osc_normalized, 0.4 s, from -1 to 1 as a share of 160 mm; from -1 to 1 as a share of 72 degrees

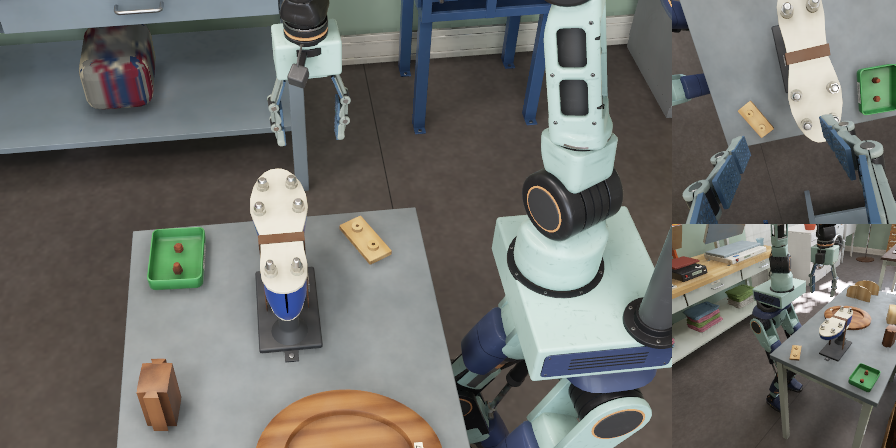R 394 -194 353, 0 0 -100, 100 5 0, 80. Base. Camera 447 863 1267, -6 -68 -73, -99 10 -2

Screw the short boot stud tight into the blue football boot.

done
